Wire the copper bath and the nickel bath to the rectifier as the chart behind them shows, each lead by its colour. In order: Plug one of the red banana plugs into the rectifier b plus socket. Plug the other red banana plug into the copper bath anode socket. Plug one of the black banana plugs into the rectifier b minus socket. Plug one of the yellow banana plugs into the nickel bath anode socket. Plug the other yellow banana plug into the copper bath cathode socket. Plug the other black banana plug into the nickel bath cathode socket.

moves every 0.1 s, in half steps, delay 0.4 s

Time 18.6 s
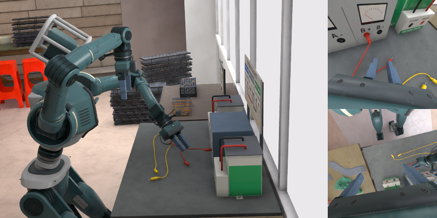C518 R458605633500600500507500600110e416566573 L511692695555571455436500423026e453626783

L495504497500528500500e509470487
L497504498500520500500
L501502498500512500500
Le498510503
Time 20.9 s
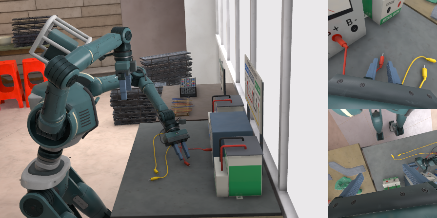C518 R458605633500600500507500600110e416567573 L511700687533571437412499453026e458623778

hold
hold
L500504500500500500474
hold
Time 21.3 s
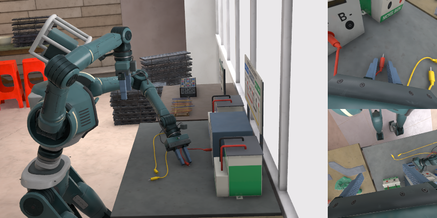C518 R458605633500600500507500600110e416566573 L512705686533571438412500453026e460627774

L503504502
hold
L504500505
L503484510500496500500
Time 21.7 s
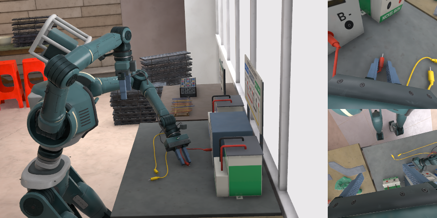C518 R458605633500600500507500600110e416566573 L511705685533571437411500454018e460627775

L500462520500492500500
L499446543500484500500
L499444570500476500500
L499452590500470500500
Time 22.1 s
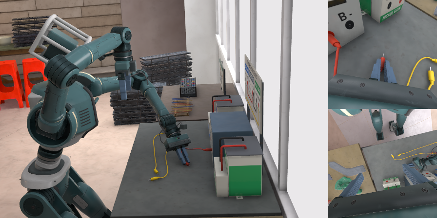C518 R458605633500600500507500600110e416566573 L511705686533571437411500453011e460627775

L500462603500468500500e432488564
L501474609500468500500
L504480611500470500500
L507488611500470500500
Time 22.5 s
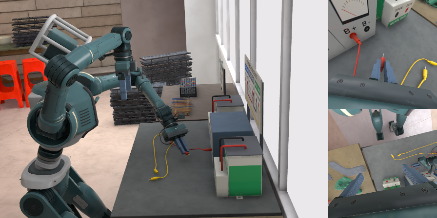C518 R458605633500600501507499600110e416566573 L511694697541571443419500442011e453624783

L511490611500468500500
L512496610500468500500
L516500612500468500500
L521504611500470500500
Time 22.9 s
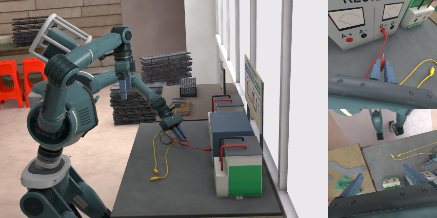C518 R458605633500600500507500600110e416566572 L512689719553571453434500425011e438622796

L530506610500470500500
L539512604500468500500
Re500502500 L547518595500468500500e510496497
L557520575500468500500
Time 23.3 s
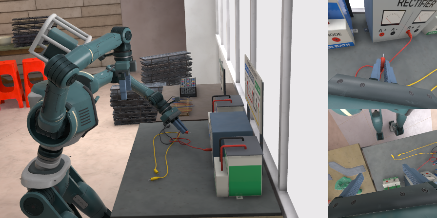C518 R458605633500600500507500600110e416566572 L514688742562570466453500412011e425624803

L562518554503468500500
L552516530502470501500
L539508511501474498500
L523502502501484498500
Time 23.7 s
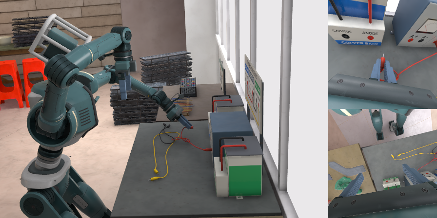C518 R458605633500600500507500600110e416566572 L522691763568571481473500404011e422624804

L510500500500492500500
L504500501
L503500500
hold
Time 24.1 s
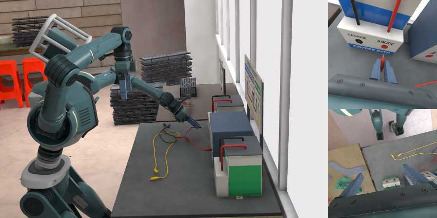C518 R458605633500600500507500600110e416566573 L532694769571571495493500400011e430625800

hold
L500500500
hold
hold
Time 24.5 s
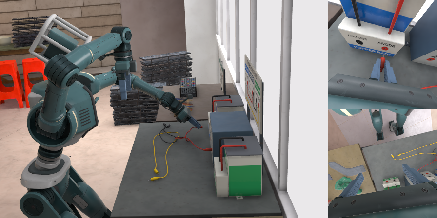C518 R458605633500600500507500600110e416566573 L533694769571571496495500400011e432625800

L508500499500502500500
L517500497501504498500
L520500497500504500500
L516500499
L513498499
L513500499
L517498497500500497500
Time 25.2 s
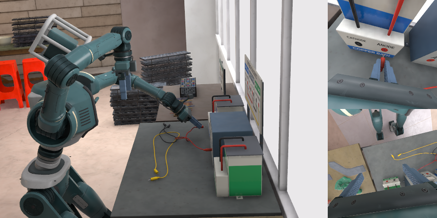C518 R458605633500600500507500600110e416566573 L535694769571570495493500400011e433625799

L520498497
L518494496
L511494495500502497500
hold
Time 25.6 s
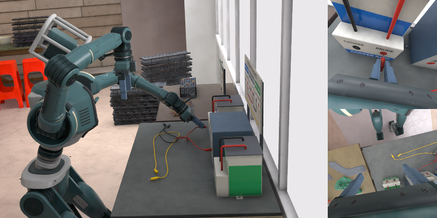C518 R458605633500600500507500600110e416566573 L538694768571571495492500400011e436625797

hold
L519492494499502494500
L531490490499502492500e518498488
L531488490497502490500e518498488
